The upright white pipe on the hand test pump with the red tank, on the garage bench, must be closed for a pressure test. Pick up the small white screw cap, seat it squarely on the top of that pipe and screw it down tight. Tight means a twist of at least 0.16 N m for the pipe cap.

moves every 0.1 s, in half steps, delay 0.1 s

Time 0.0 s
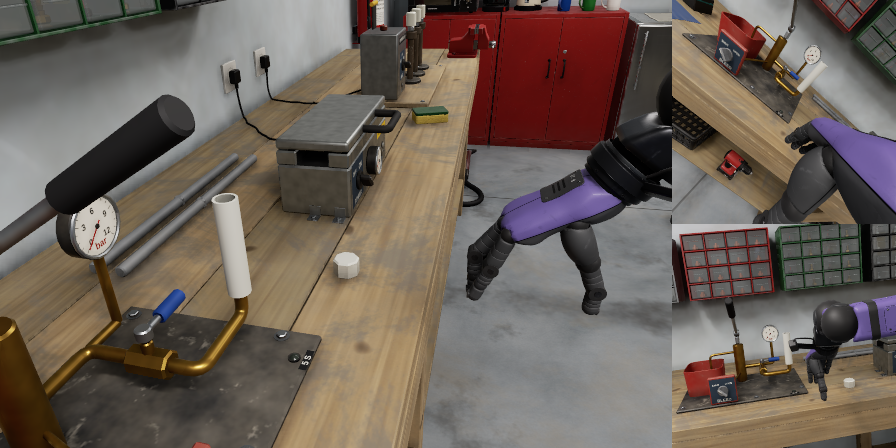C528 R545579362500600500404500528093t515490622i521603619m504605623r487605619l472601598e622523406

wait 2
Ri501500500r500493502l500498501
Ri502500500m501500500r500464501l501481507
Rm502500500r501442485l504457503
Rm502500500r503439464l509440482
Ri501500500r504462462l509452467
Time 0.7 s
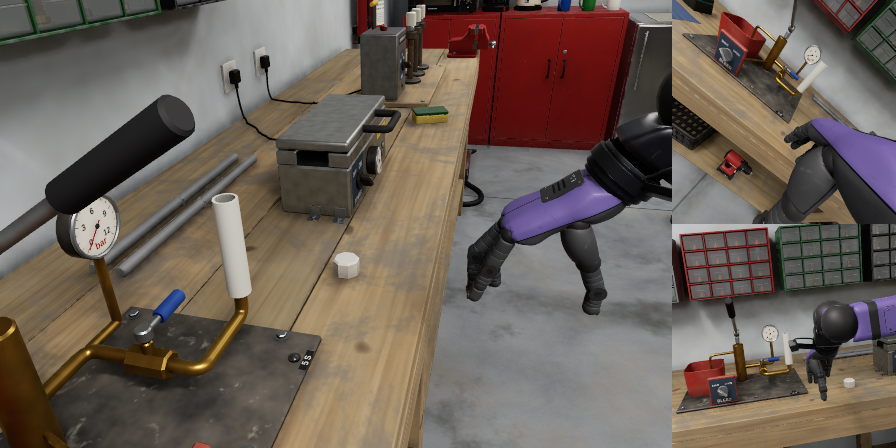C528 R545579362500600500404500528093t515490622i523603619m505605623r487558615l474570605e622523406

Rr503484472
Rl503493484
Rt500501500m500499500
R486498502498498500500t500509500i500492502m500491500r500499497l501499498
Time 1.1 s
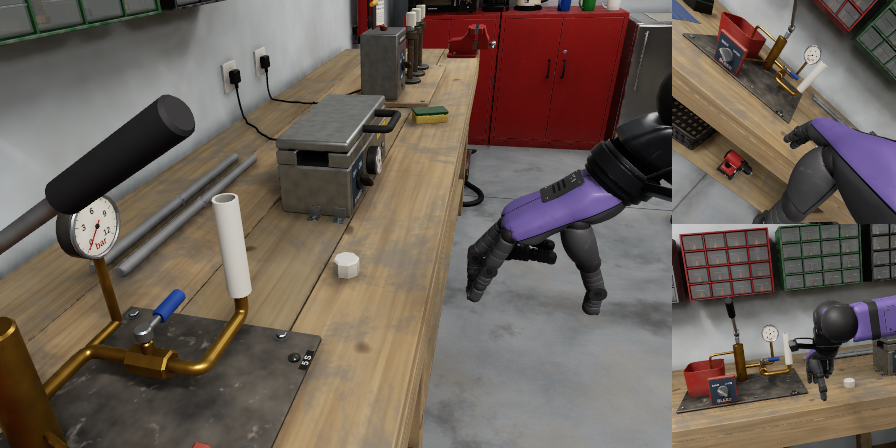C528 R545579362500600500404500528093t515490622i524603619m506605623r491532580l481533573e622523406

R464494503496494500500t500512500i500490503m500488500r500500498
R438490510496490500500t500511500m500488500
R416486516494486502500t500511500i500492502m500488500
R403482525492484502500t500512500i500490501m500489500
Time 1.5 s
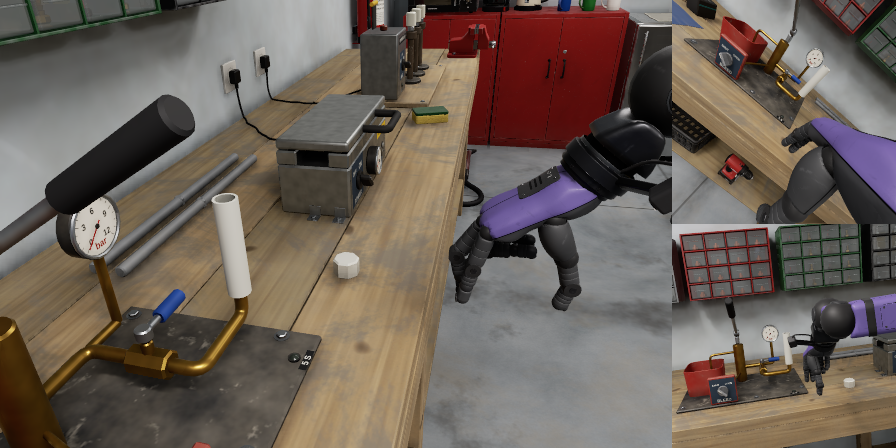C528 R537578363500600498403501524078t515501622i524594622m506594623r491531578l481532571e620523407

R401480535492482502500t500509500i500490501m500495500
R405476545492482504500t500503500i500494500m500496500
R410476557494480504500t500498500i500497500
R420476568496480504500t500499500
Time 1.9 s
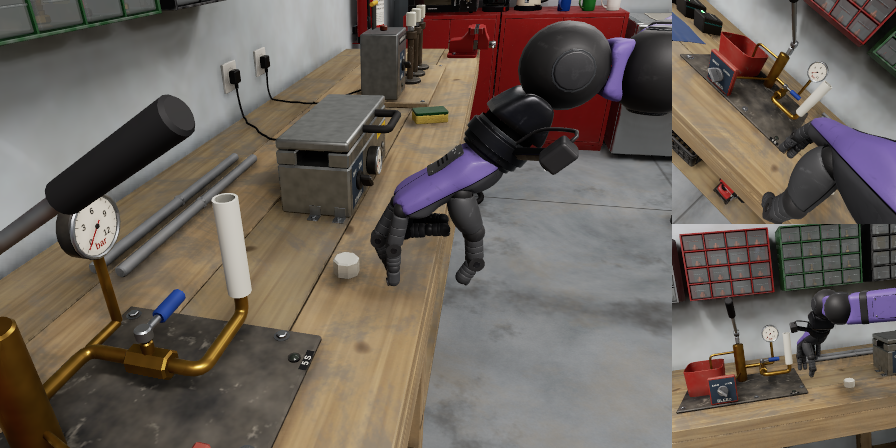C528 R517574370499600493401500511057t515512622i524584623m506585623r492532578l481532571e612523413

R428474576496480504500t500502500
R440476586498480502500i500498500m500497500l501500499
R451478595502480502500t500509499i500495500m500495499r500499496l501499497
R463480599504482502500t500501500i500501500m501500500r500500499l501500500
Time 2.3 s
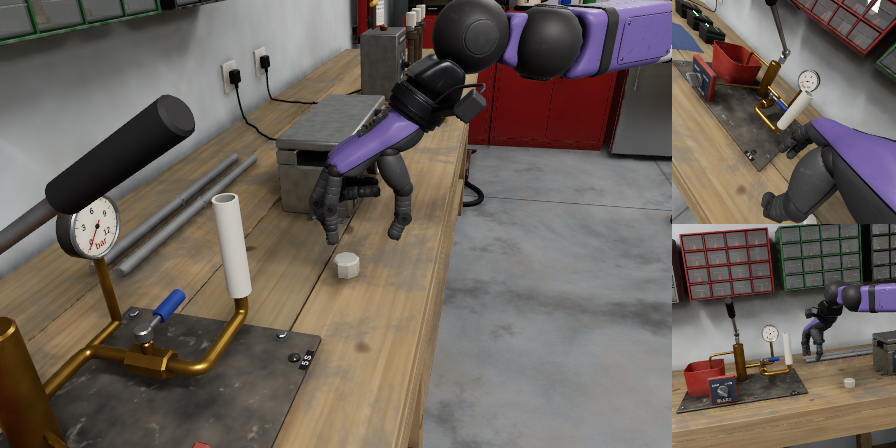C528 R501569386499600491400499496055t515512622i524582623m506582623r492532578l482532571e607523423

R477482603506482500500i500502500m500502500
R487486604508482500500r500500502
R497488598508484500500t500498500
R504494582506488498500
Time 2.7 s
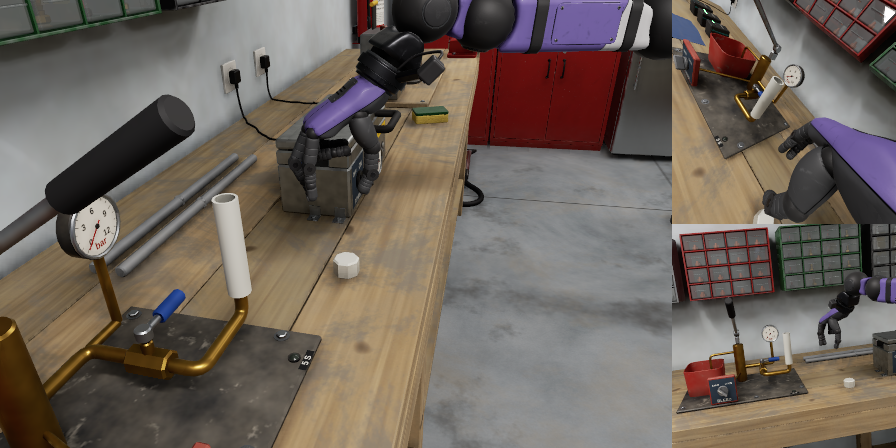C528 R495565408499600496402498482053t515513622i524582623m506582623r492531578l482532570e604523433

R506496560506490498500
R505498534
hold
R500500502
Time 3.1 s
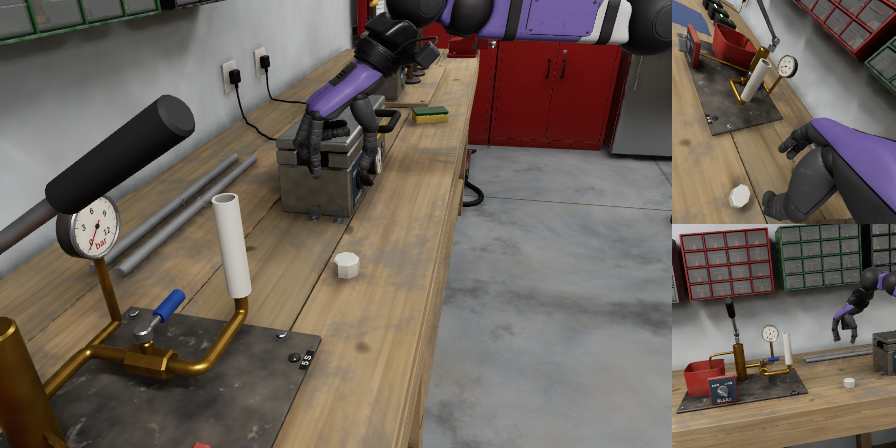C528 R496564422500600500403500475054t515513622i524582623m506582623r492531579l482532571e604523439

hold
hold
R500504500
R500518500e500518500
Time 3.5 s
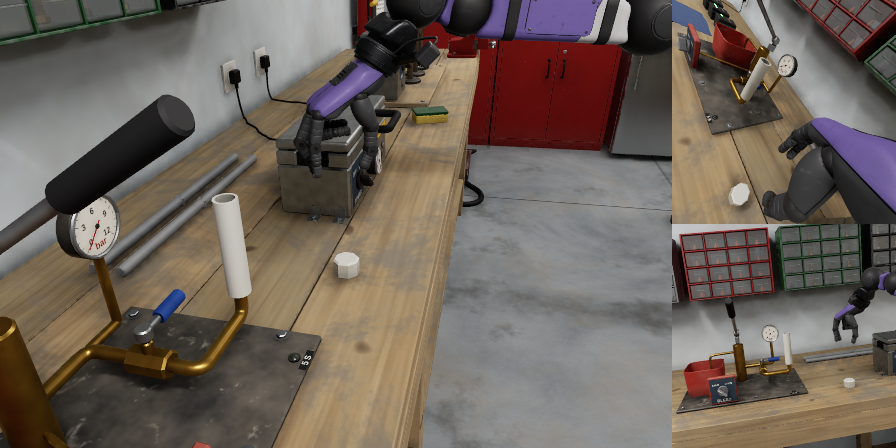C528 R496564422500600500403500476054t515513622i524582623m506582623r492531579l482532571e604523439

R500536500e500536500
R502550498e502546498
R500550500e502544498
R500548500e500542500
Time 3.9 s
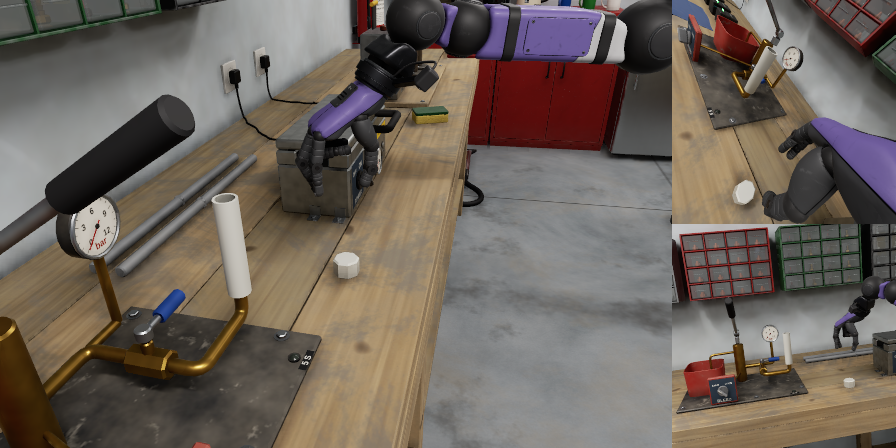C528 R496572422500600500403500475054t515513622i524582623m506582623r492531579l482532571e604530439

R500542500e500542500
R500536500e498542500
R500524500e498536500
hold
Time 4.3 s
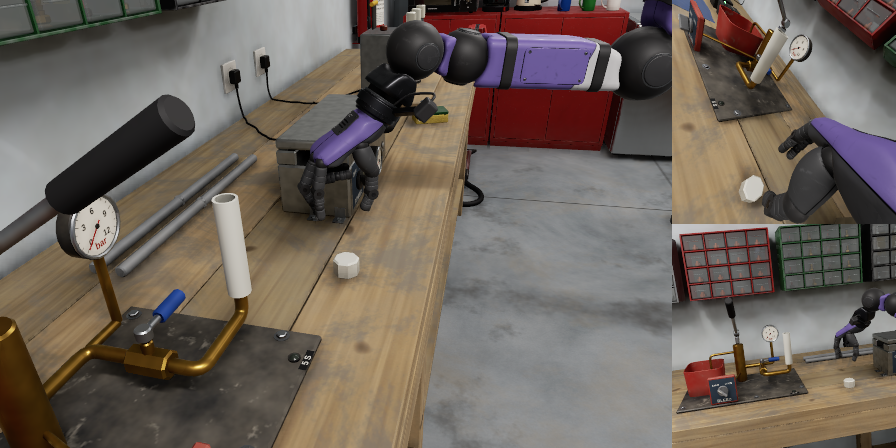C528 R496581422500600500403500475054t515513622i524582623m506582623r492531579l482532571e604539439

hold
hold
hold
R500500500
R500510502500494500500t500502500m500499500r500500499
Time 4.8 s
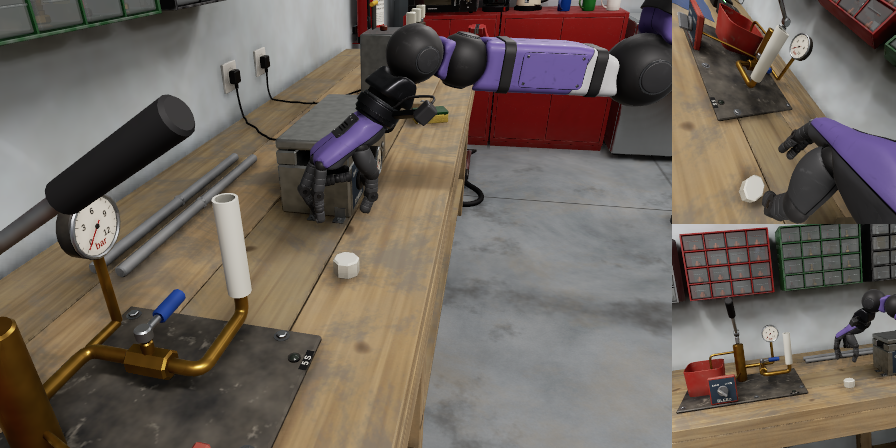C528 R496581422500600500403500476054t515513622i524582623m506582623r492531579l482532571e604541439

R500530504500486500500t500507499i500497500m500497499r500499497l501500498
R502552504500476500500t500502500i500499500m500499500r500500499l500501500
R502568504500468500500t500505499i500498500m500498500r500500498l500500499
R502572504500470500500t500498500m500500501r500500501l500500501
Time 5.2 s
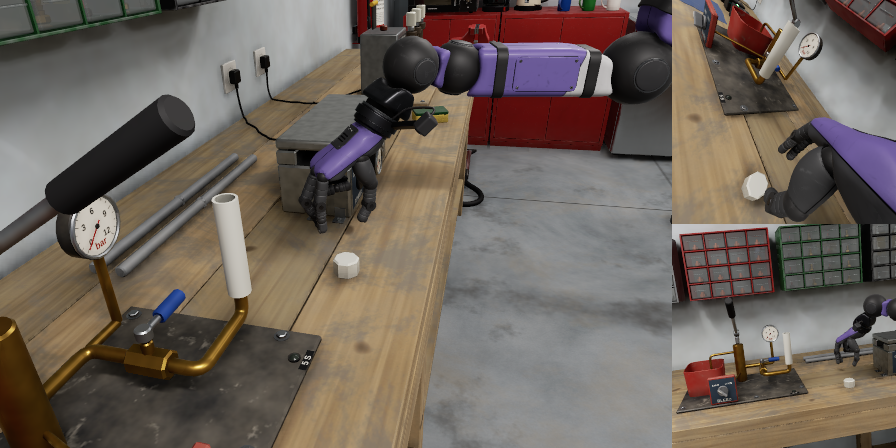C528 R496587423500600500406500466049t515517622i524581623m506580622r492531577l482532569e602540440

R502568504500482500500t500501500i500498500m500498500r499500500
R502560500t500498501i500498500m500498500
R502546500498498500500t500507500i500495500m500495500
R500528500t500503500m500495500
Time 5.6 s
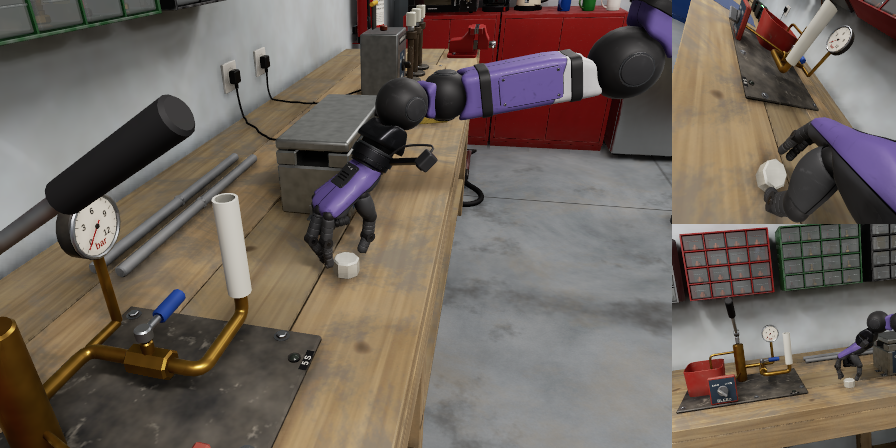C528 R497602423500600500412501453047t515517622i524579623m506579623r491531578l482532570e599539442

R498512502i500495500m500495500
Rt500502500i500495500m500495500
Rt500503500
hold
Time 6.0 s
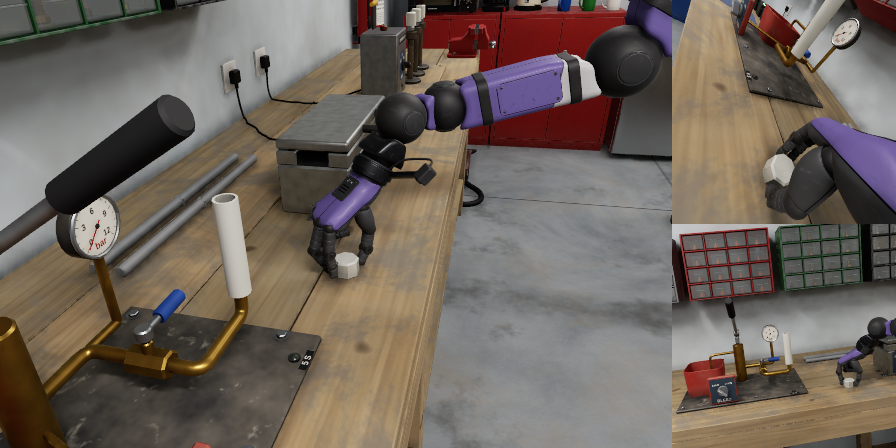C528 R497605423500600500412500452036t515521622i524572623m506572623r491531578l481532570e598538442

Rt500503499i500498499
Rt500507498i499496499m500497498r501499496l501500497
Rm500496499l502499496
Ri500496500m500496499r500499496
R500490500r500499496l502500496
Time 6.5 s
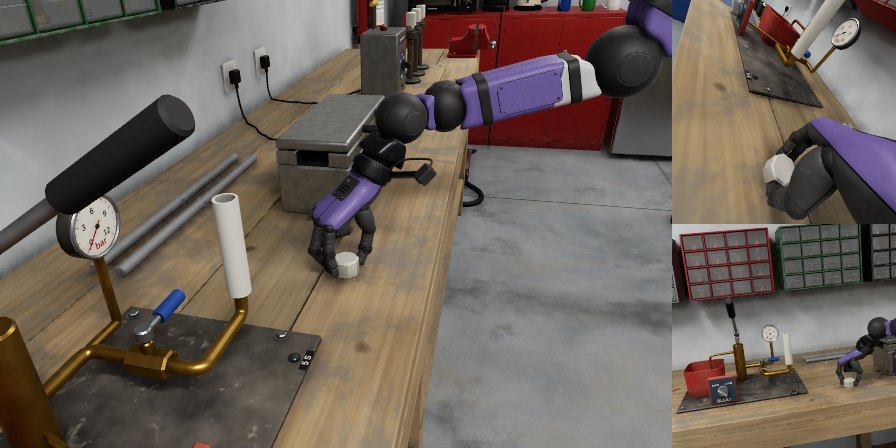C528 R497605423500600500412500452034t515522622i523571623m506571622r492530575l482532568e599539442

R500472500502500500500r500499496l502500496
R496448500t501507499r500499496l501500496
R488424496502498500500r500499496l501500497
R478410493504496502500
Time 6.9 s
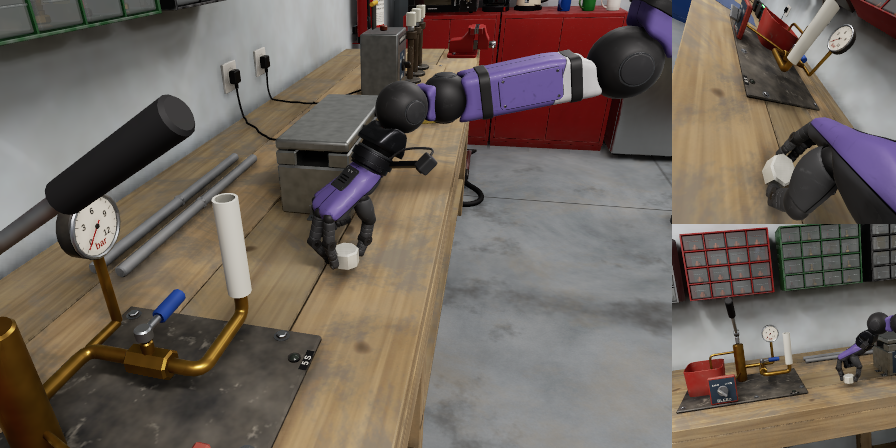C528 R496600423500600501412500452034t515522622i524571623m506571623r492529571l483531562e599539442

R466406487506494502500r500499496l500500498
R457412477506494500500
R445416468504492500500
R443424460502488500500
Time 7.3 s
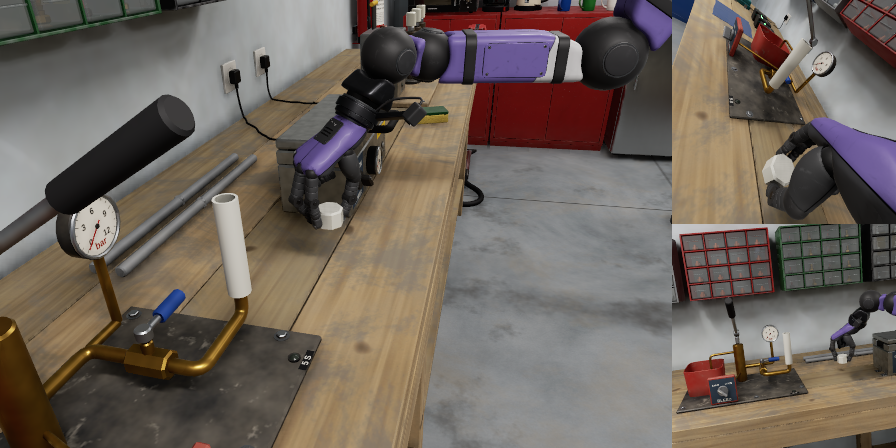C528 R488578420499600505414501449034t515522622i524571623m506571623r492528568l483531559e587532442

R441428456502488500500i499496499r500501498l501500500
R443432448500486500500
R446434440498486500500
R450436439498486498500
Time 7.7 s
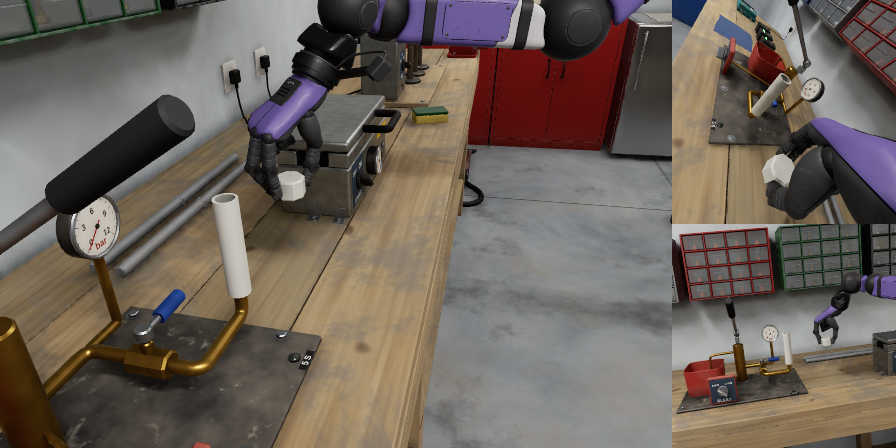C528 R478565411498600506419502441034t515522622i524571623m506571623r492529567l483531559e575522440

R456438433498484498500
R460438429496484500500
R468438427496484500500
R474438425496484498500
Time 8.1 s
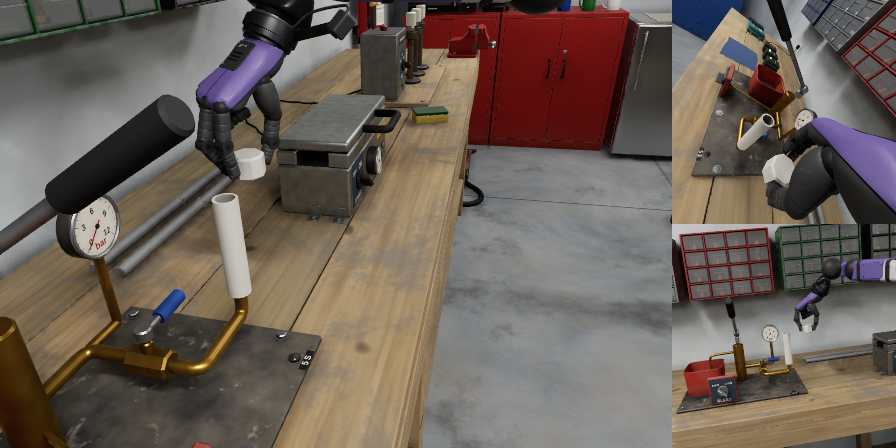C528 R468551397499600504426501433034t515522622i524571623m506571623r492529567l483531559e562506435

R480440425496484498500
R488450436496488498500
R495464452496490498500
R499478472
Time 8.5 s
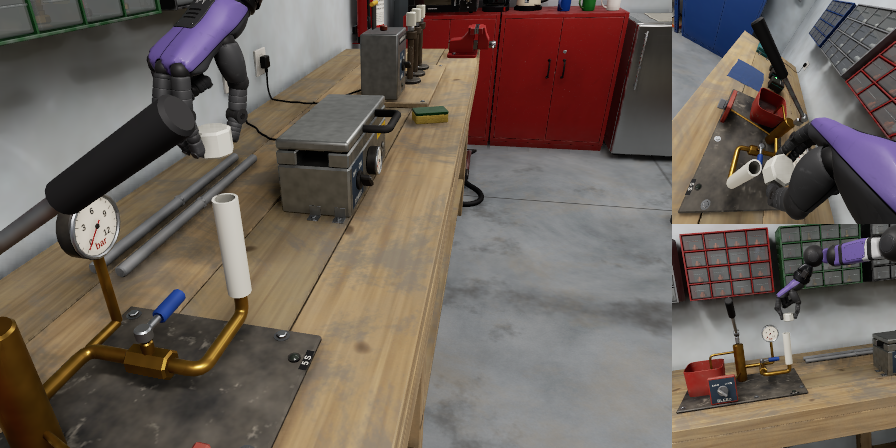C528 R463539381500600501434501425034t515522622i524571623m506571623r492529567l483531559e553488428

R498490486
hold
hold
R500500502
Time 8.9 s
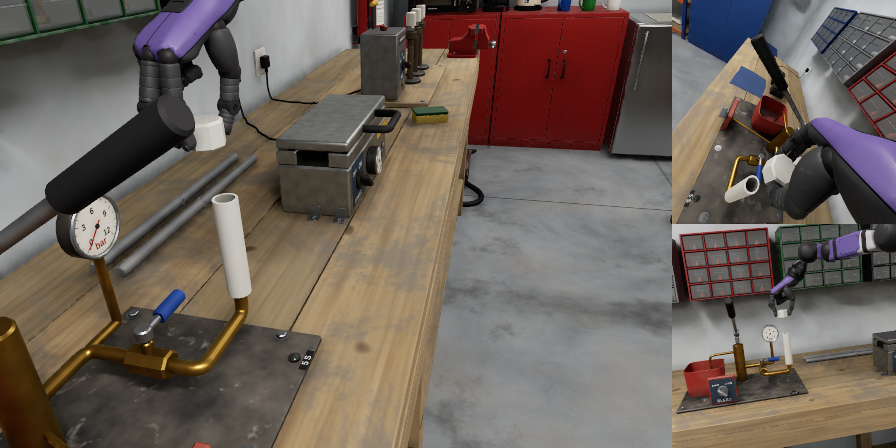C528 R463536377500600500436500423034t515522622i524571623m506571623r492529567l483531559e552483426

R502508502
R506526502
R510544502
R508554500500500502500
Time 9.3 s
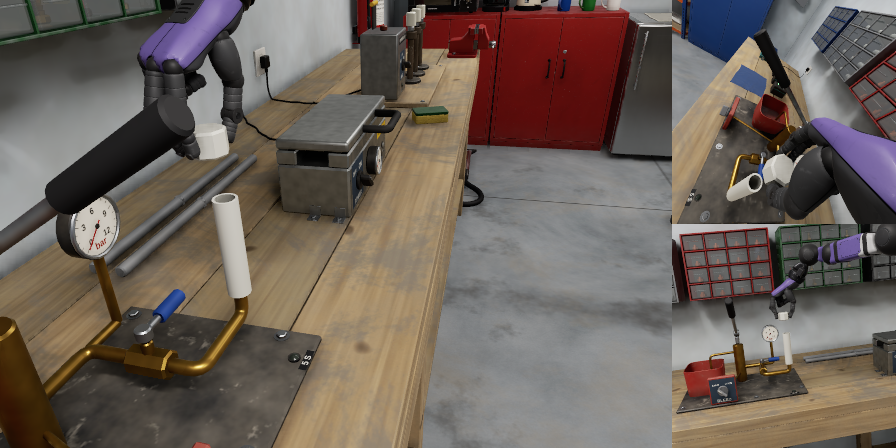C528 R464541378500600500436500423034t515522622i524571623m506571623r492529567l483531559e553487426

R504550500
R502536500
R500522502
R500518500
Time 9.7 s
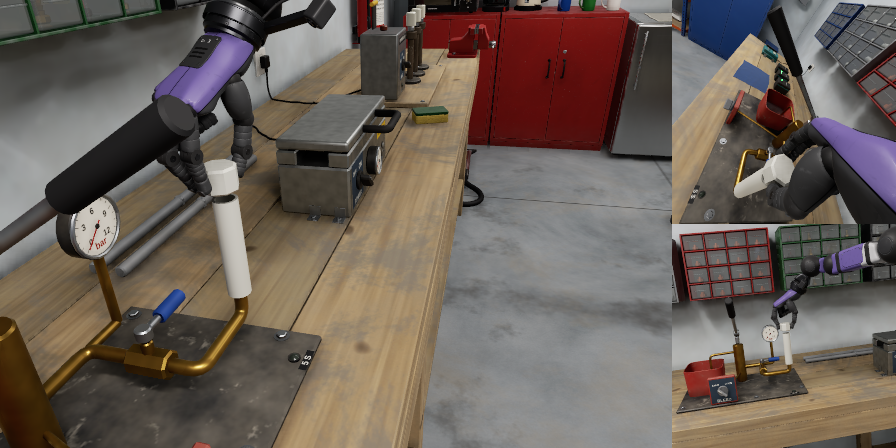C528 R465549378500600500436500423034t515522622i524571623m506571623r492529567l483531559e555492426

R500514500
hold
R502504500500506500500
R500502500500516500500
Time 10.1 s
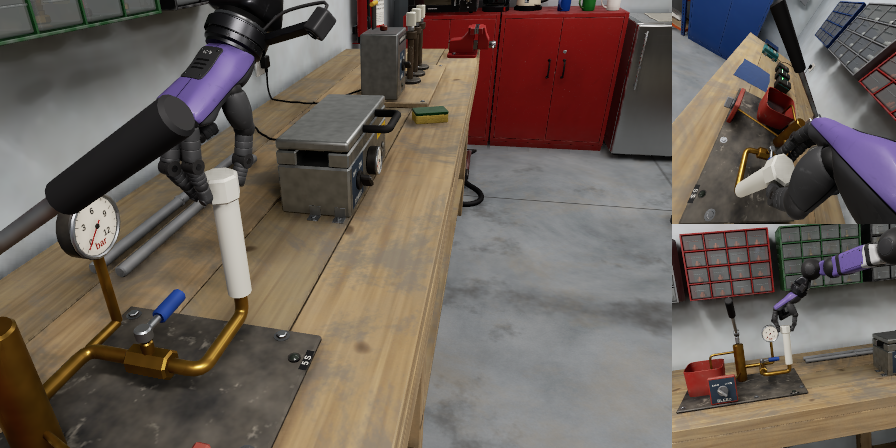C528 R465550378499600500436500423034t515522622i524571623m506571623r492529567l483531559e555492426

R500502500500530500500
R500502500500544500500
R502502500500550500500
R502502500500546500500t502507499r499501498
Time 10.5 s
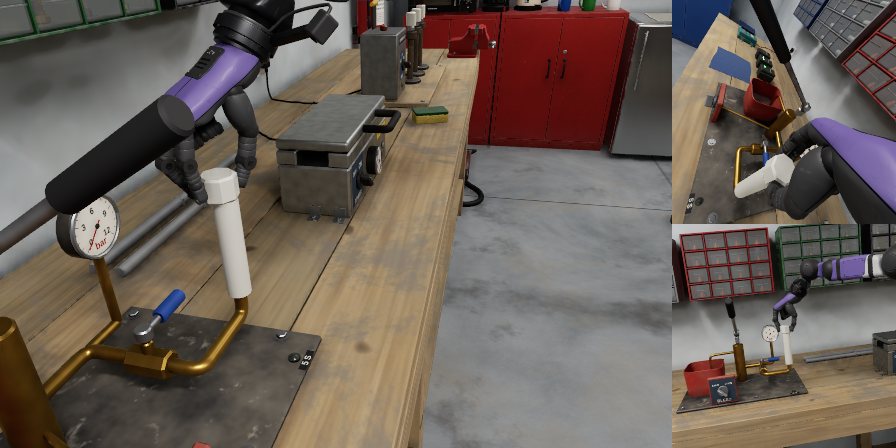C528 R464551378499600500419499442034t515522622i524571623m506571623r492529567l483531559e561502423

R502502500500538500500
R502502500502532500500
R502502500502530500500
R502502500500528500500
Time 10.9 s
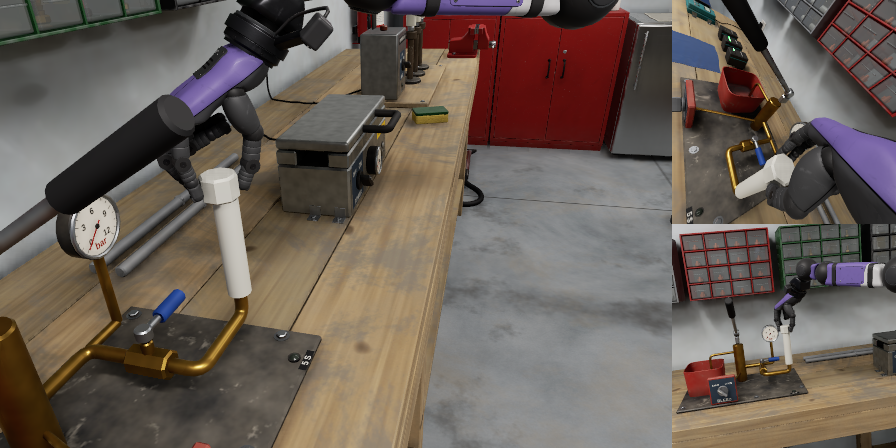C528 R465551378500600500405500468034t515522622i524571623m506571623r492529566l483531559e569511415

R502502502500528500500
R500502500502530500500
R500502500502534500500
R500502500502538500500
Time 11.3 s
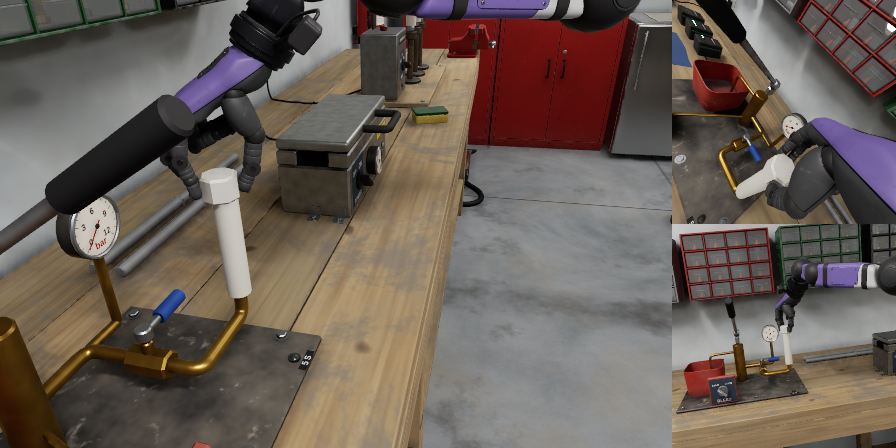C528 R465551378500600499401500487034t516522622i524571623m506571623r492529566l483531559e570511411

R502502500502546500500
R502502500502556500500
R502502500502554500500
R502502502502542500500
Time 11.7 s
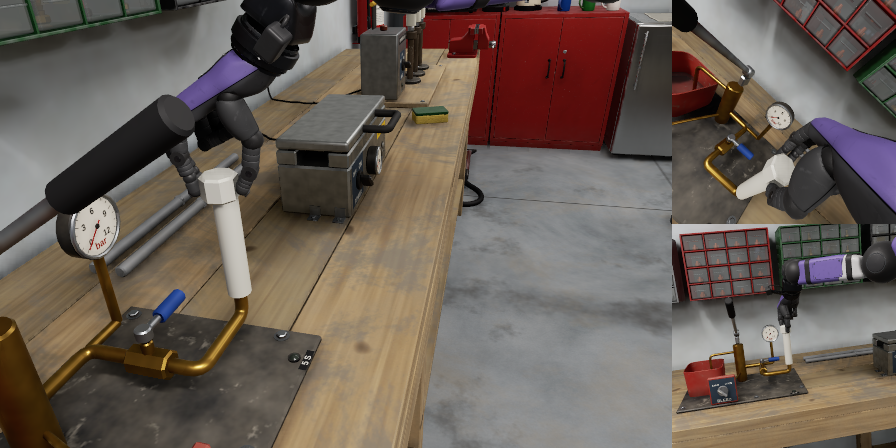C528 R465551378500600499403500522034t516522622i524571623m506571623r492529566l483531559e568502400

R502502502502528500500
hold
hold
hold
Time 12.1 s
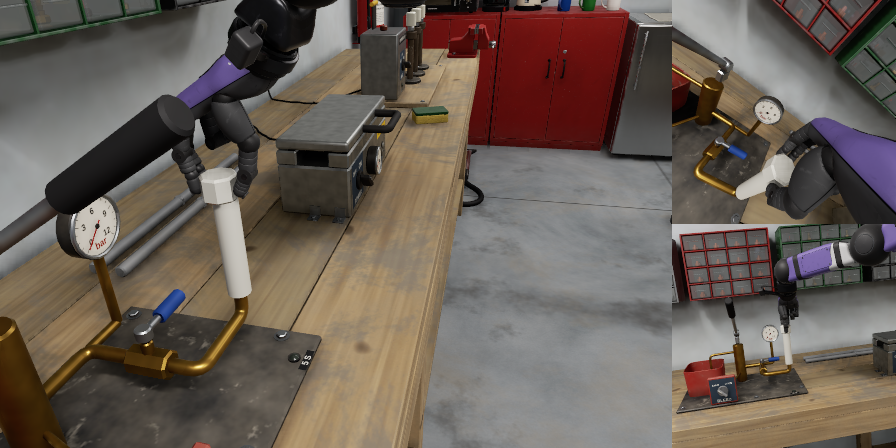C528 R465551378499600500408500538034t516522622i524571623m506571623r492529566l483531559e565491395

hold
Rt500504499i500498500m500498499r500500499
R500500500500496500500t500501500i500499500m500499500r500500499l500500501
R500500500500488500500t500499500i500501500m500501500r499500500l499500500
R500500500500478500500t500497500i500503500m500503500r499500500l501500500
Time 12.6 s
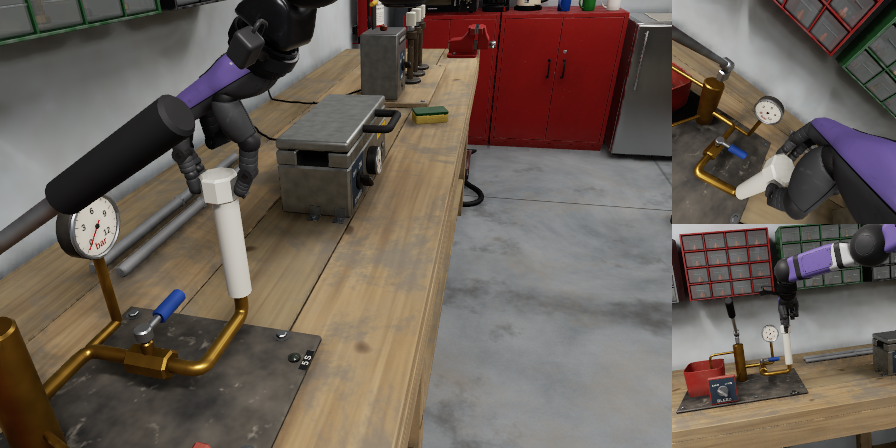C528 R465550378499600500407500537035t516521622i524572623m506571623r492529566l483531559e566492395

R500500498500462500500t500496500i500504500m500504500r500500499l501500500
R498500498500450500500t500495500i500505500m500507500r500500502l501500502
R500500500500448500500t500497500i500504500r500501506l500500506
R500498500498452500500i500503500r500501507l500500505
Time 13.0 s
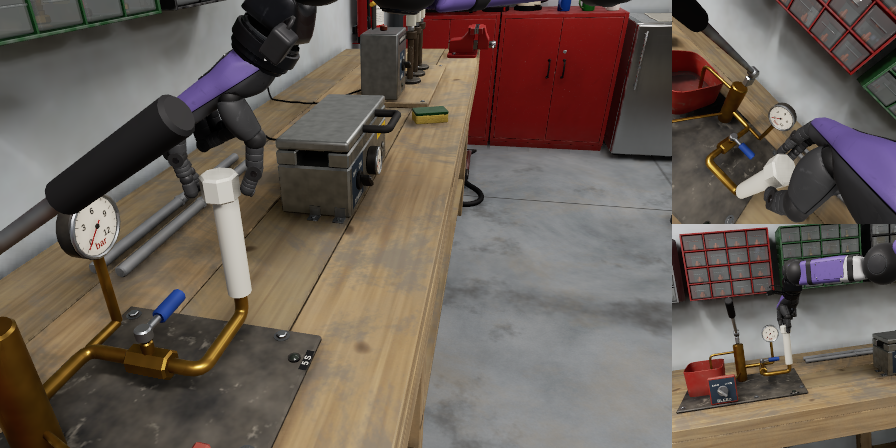C528 R465551378500600500400500508045t516517622i524576623m506577623r492529568l483531559e569503401

R500500500498460500500r500501507l500501508
R500500500498466500500
R500498498498470500500r500501503l500501503
R500498500500474500500t499500500r500501502l500501502
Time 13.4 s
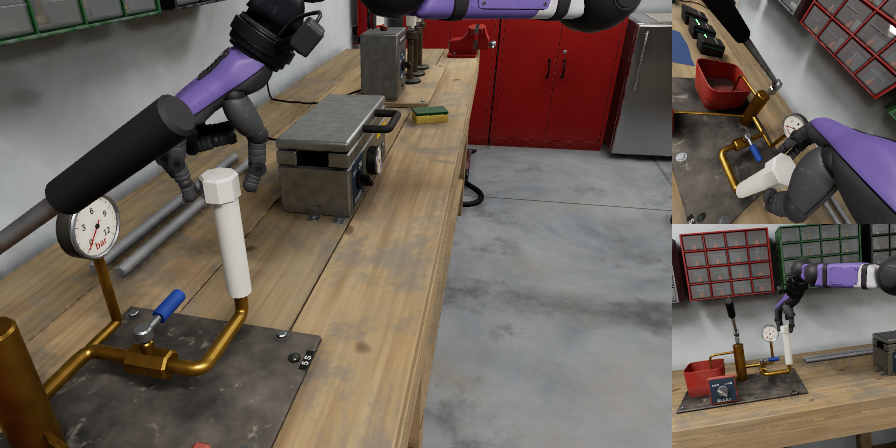C528 R465551378500600500402500480048t516516622i524578623m506579623r492531576l482531567e570511410

R500500500500474500500l500501502
R500500498498472500500l500501503
R498500500498472500500
R498500498498470500500t500504500i500496500m500496500
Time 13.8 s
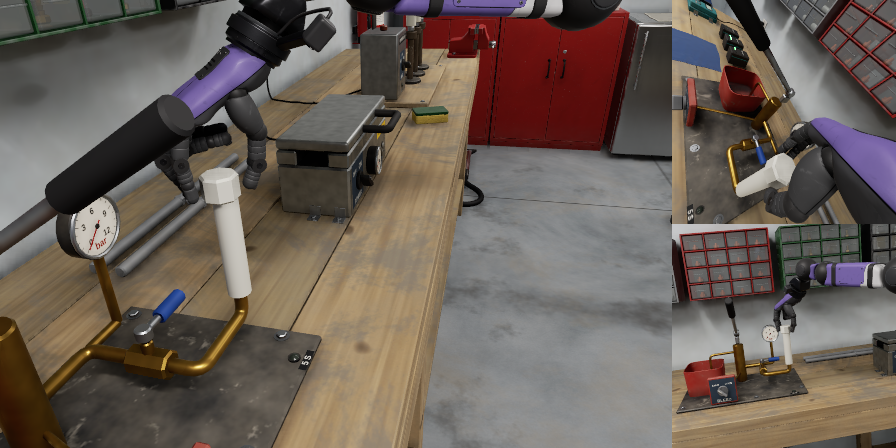C528 R465551378500600501408500460048t515516622i524578623m506579623r492531578l482532570e568511417

R498498498498462500500i500495500m500495500
R498500500498456500500t500504500i500495500
R498498500498458500500i500496500m500495500
R500498498498466498500t500503500i500496500m500495500
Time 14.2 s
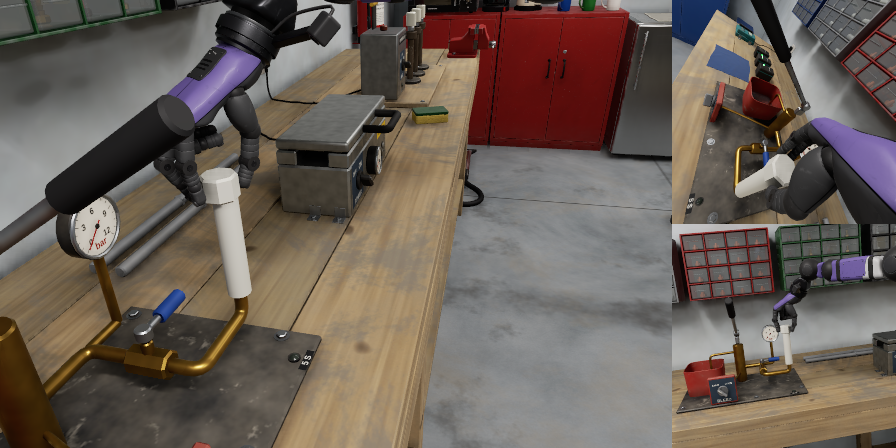C528 R465551378499600500425500433038t515520622i524573623m506574623r492532578l482532570e560501424

R500498498498480498500t500504500i500496500m500495500
R500498500500496500500t500504500i500496500m500495500
R502502500500514500500t500499500i500498500m501500500
R498502500500530500500t501510498i499497500m500496499r500499498l500500499
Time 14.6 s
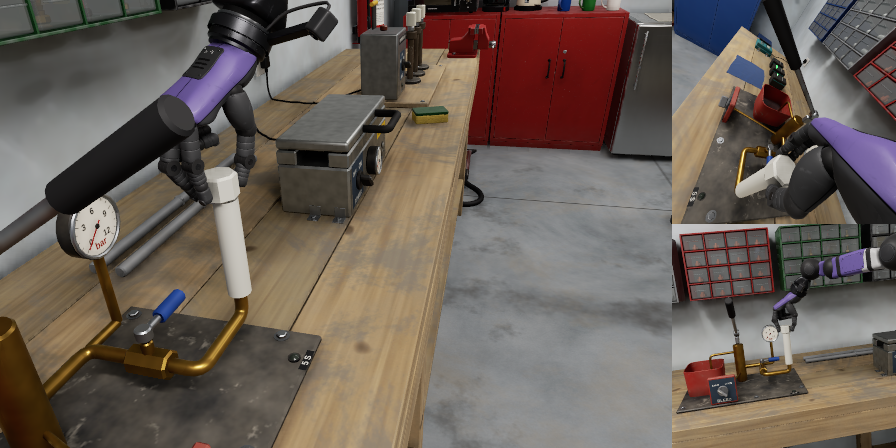C528 R465550377499600500430500429034t515521622i524570623m506570623r492532578l482532570e557496425

R498502500500540500500t502520494i499493498m500491496r500499496l501499496
R500500500500544500500t503528491i498488497m499487495
R502500500500540500500t502525491r500499496l502499496
R500500502500534500500t502525491i498487497m500486495r500499496l502500496
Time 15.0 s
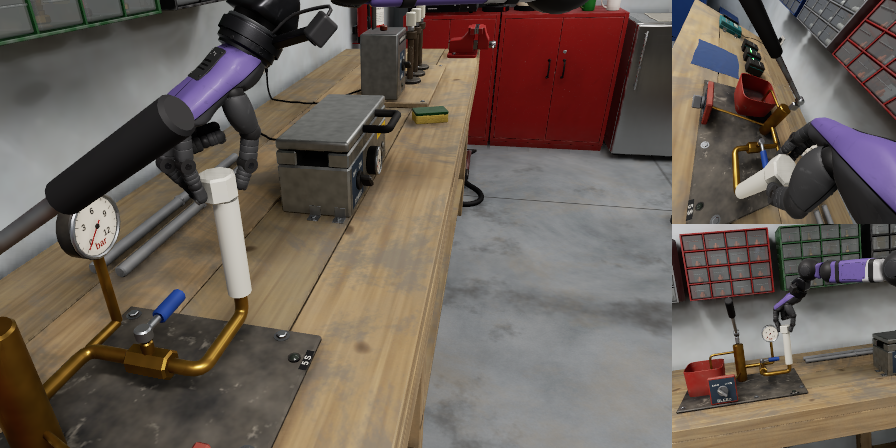C528 R465551377500600500413500451031t515523622i524569623m506570623r492531575l483531566e564506421

R500500502502530500500t502525492r500499496l501500496
R500500500502526500500r500499496l501499496
R500500498502526502500r500499496l500499496
R498500502502526502500m499486495r500499496l500500496
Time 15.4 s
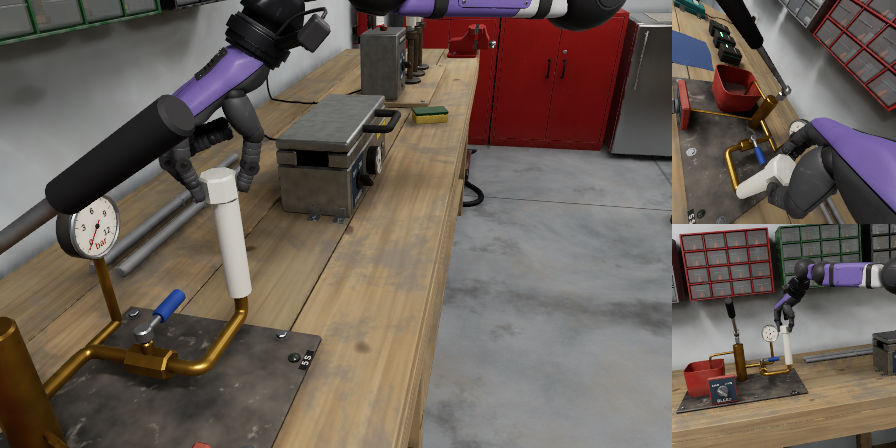C528 R464551378500600500404500471031t515523622i524569623m507570623r492529570l484531561e568511415

R502500500500528500500r500499496
R500500502500532500500r500500496l500501498
R500500500502536500500
R500500500502542500500r500500497
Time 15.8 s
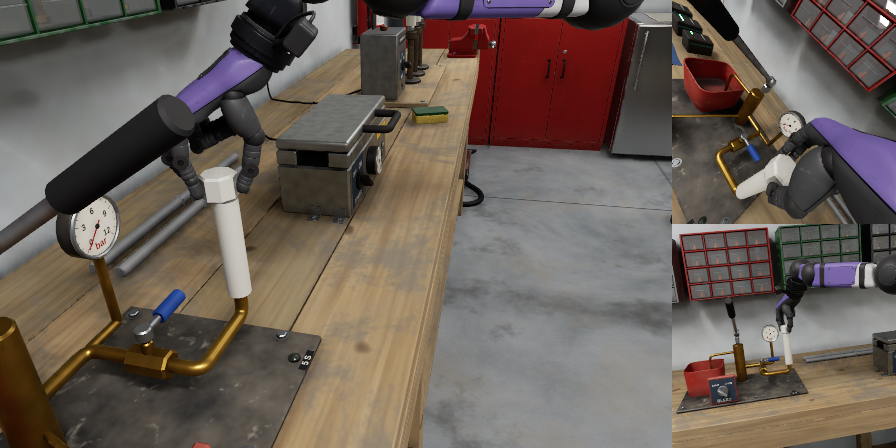C528 R465551378500600499400500493031t515523622i523569623m506570623r492529566l483531557e570510409

R500500500502550500500
R500500500502554500500
R500500500502546500500
R500500502502532500500t501519494i499490498m500489496
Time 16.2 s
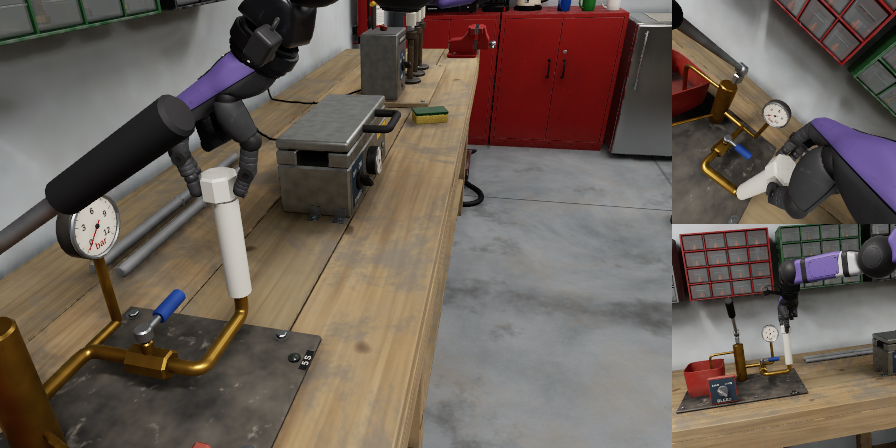C528 R465551378500600499404500529031t515523622i523569623m506570623r492528565l483531557e567499398

Rt500507499i500497500m500496499
Rt500499500i500501500m500501500r500500501
R502500500500490500500t500498500i500502500m500502500r500500501
R502500500500478500500t500497500i500503500m500503500r500500499
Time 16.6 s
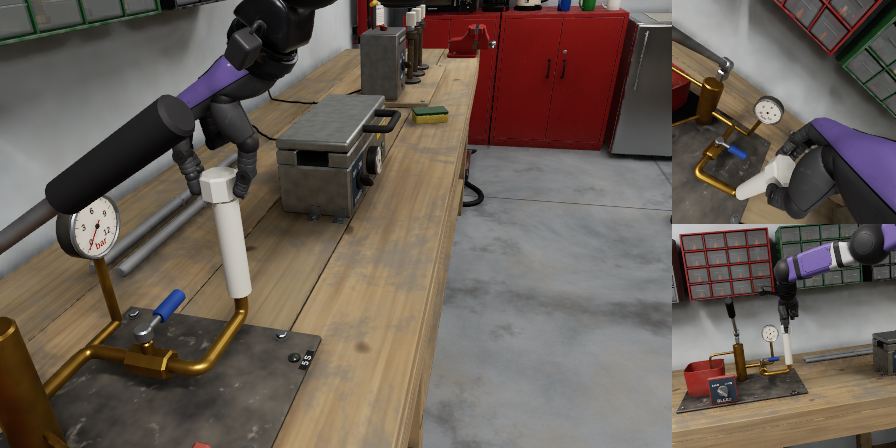C528 R465550378499600500407500536035t515521622i524571623m506572623r492528566l483531557e566492395

R502504500500462500500t500496500i500504500m500504500r500500499
R498500498500448500500t500495500i500507500m500507500r499501504l500499505
R500500500500448500500r499501507l500499507
R500500500500454500500t500498500r500501505l500500506
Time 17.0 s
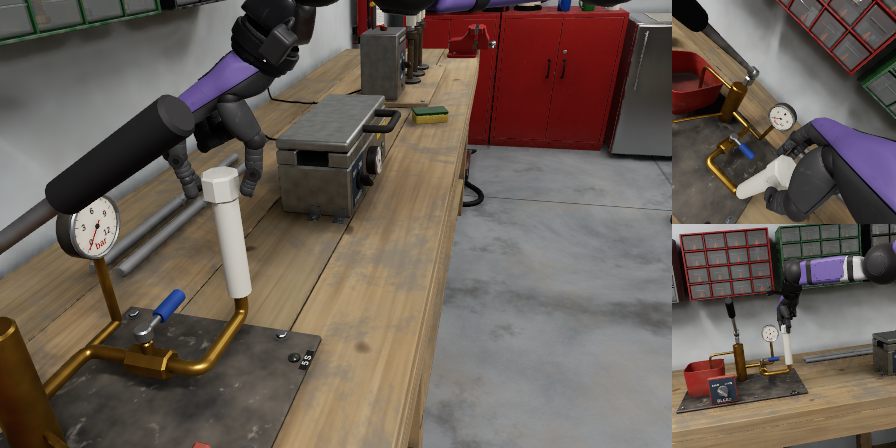C528 R465551378500600500400500508045t515517622i524576623m506577623r492529568l483531559e569503401

R502500498498460500500r500501503l500500506
R502500500498464500500r500501503l499502508
R500500500498470500500
R500498500498474500500r500501503l500502504
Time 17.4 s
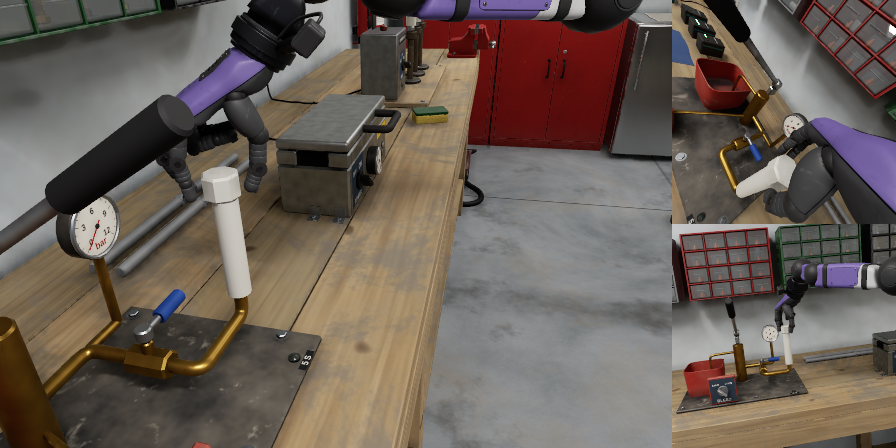C528 R465551378500600500402500480048t515516622i524578623m506579623r492530574l482531567e570511410

R500500500500474500500r500501503l501501502
R500502500500472500500
R498500498498470500500
R498500500498468500500t500504500i500496500m500496500
